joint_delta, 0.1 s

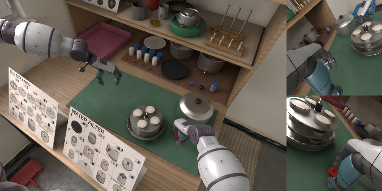R joints 78 58 -77 100 76 -40 -11, 692 -233 35, 0 0 -100, 64 77 0, 20, tips 22 29 153, 23 84 154, 9 54 92. L joints 126 63 -122 113 81 -32 10, 674 244 187, 0 0 -100, -73 68 0, 63, tips 21 -16 153, 34 -100 155, 9 -100 155. Torso joints 484. Base. Camera 201 -303 926, 53 34 -77, 58 -82 3

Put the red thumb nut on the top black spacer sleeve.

R499500500499501502500495t499504500i500496500m499500500 L500500500500500500500501t500500500i500500500m500501500 B500500500
